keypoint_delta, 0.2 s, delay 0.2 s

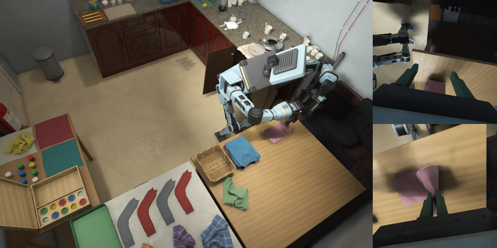R 804 1489 1030, 2 100 2, 90 -3 44, 9. L 1005 1453 1189, -30 94 -15, 44 0 -90, 79. Base. Camera 2361, 2 83 56, 100 -3 0

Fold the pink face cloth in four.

R459498476513500507504499503 L500500500 B500500500
